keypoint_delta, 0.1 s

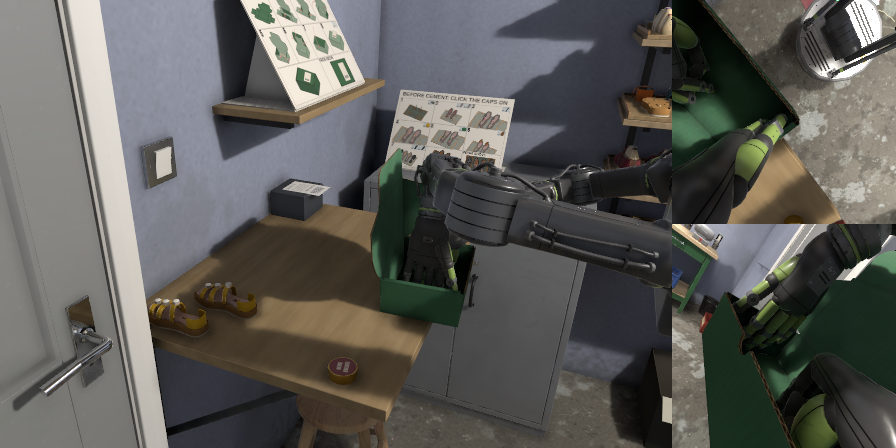R 206 584 998, -35 90 -25, -75 -43 -50, 0, tips 21 44 80, 16 53 126, 6 44 74, -10 41 66, -22 39 60. L 173 498 825, -30 48 -82, -15 -87 -46, 27, tips 57 -102 77, 27 -139 101, 5 -149 107, -17 -141 102, -40 -122 86. Base. Camera 1515, 1 41 91, 100 -1 0

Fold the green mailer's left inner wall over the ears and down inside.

R500519499508503505507505505t501500501i503485494m500500500r500500501l500500501 L501508507501498500499491494t500499499i500502502m500504504r500501501l500499499 B500500500
